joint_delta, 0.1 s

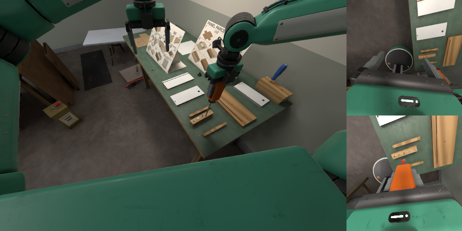R joints -41 131 49 127 114 -72 49, 443 -234 246, 0 0 -100, 24 -97 0, 42. L joints 107 14 -83 81 105 -104 70, 589 -1 363, 0 0 -100, 0 -100 0, 110. Torso joints 581. Base. Head -9 55. Camera 126 -12 581, 56 -9 -83, -15 -99 0

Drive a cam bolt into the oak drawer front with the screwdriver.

R537411466496479444430490 B500500500
